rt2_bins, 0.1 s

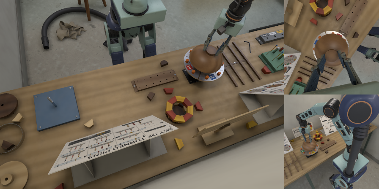R 450 238 1042, -1 -1 -100, -72 -70 1, 49. Base. Camera 855 -318 1662, -40 22 -89, 34 94 8

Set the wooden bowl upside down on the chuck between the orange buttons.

0 128 129 125 128 128 128 199 128 128 128
